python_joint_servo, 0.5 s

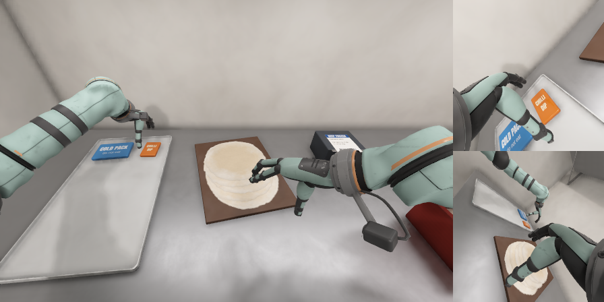R joints 71 75 -35 137 95 -63 46, 439 -92 1005, 18 25 -95, 55 78 31, 81, tips 13 -10 103, 18 89 104, 3 90 106. L joints 86 53 -49 66 85 -82 52, 729 268 943, 2 0 -100, -100 0 -2, 81, tips 13 18 100, 18 -97 100, 3 -97 101. Torso joints 158. Base. Head 0 24. Camera 214 0 1282, 79 0 -62, 0 -100 0
right.servo_j([1.240, 1.317, -0.604, 2.394, 1.656, -1.105, 0.809])
right.gripper.move(0.081)
right.move_thumb(0.013, -0.010, 0.103)
right.move_index(0.018, 0.089, 0.104)
right.move_middle(0.003, 0.090, 0.106)
left.servo_j([1.497, 0.931, -0.852, 1.145, 1.475, -1.432, 0.915])
left.gripper.move(0.081)
left.move_thumb(0.013, 0.018, 0.100)
left.move_index(0.018, -0.097, 0.100)
left.move_middle(0.003, -0.097, 0.101)
torso.move(0.158)
base.move(0.000, 0.000, 0.000)
head.move(0.002, 0.421)

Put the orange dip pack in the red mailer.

right.servo_j([1.240, 1.316, -0.605, 2.392, 1.656, -1.105, 0.808])
right.gripper.move(0.080)
right.move_thumb(0.013, -0.010, 0.104)
right.move_index(0.018, 0.090, 0.104)
right.move_middle(0.003, 0.090, 0.105)
left.servo_j([1.465, 0.863, -0.858, 1.009, 1.405, -1.319, 0.826])
left.move_index(0.018, -0.097, 0.099)
left.move_middle(0.003, -0.098, 0.101)
